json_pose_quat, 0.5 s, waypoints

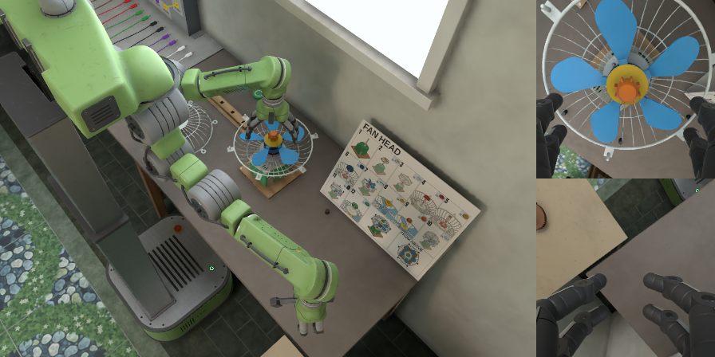R 122 -670 207, 0 1 -100, 56 83 1, 36, tips 19 -26 147, 18 26 146, -18 26 147, -18 -26 147. L 415 -208 235, -1 0 -100, 68 -74 0, 126, tips 18 72 147, 18 -72 147, -18 -72 147, -18 72 147. Base. Camera -165 -854 1350, 35 40 -84, 75 -66 0
{"right": {"position": [0.122, -0.670, 0.207], "rotation": [0.000, -0.294, -0.956, -0.003], "gripper": 0.036, "thumb": [0.019, -0.026, 0.147], "index": [0.018, 0.026, 0.146], "middle": [-0.018, 0.026, 0.147], "ring": [-0.018, -0.026, 0.147]}, "left": {"position": [0.415, -0.208, 0.235], "rotation": [0.000, -0.932, -0.363, 0.003], "gripper": 0.126, "thumb": [0.018, 0.072, 0.147], "index": [0.018, -0.072, 0.147], "middle": [-0.018, -0.072, 0.147], "ring": [-0.018, 0.072, 0.147]}, "base": [0.000, 0.000, 0.000]}

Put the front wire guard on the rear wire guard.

{"right": {"position": [0.122, -0.669, 0.208], "rotation": [0.000, -0.294, -0.956, -0.004], "ring": [-0.018, -0.025, 0.147]}, "left": {"position": [0.393, -0.132, 0.242], "rotation": [0.000, -0.907, -0.421, 0.003], "gripper": 0.089, "thumb": [0.018, 0.055, 0.147], "index": [0.018, -0.049, 0.147], "middle": [-0.018, -0.049, 0.147], "ring": [-0.018, 0.050, 0.147]}}
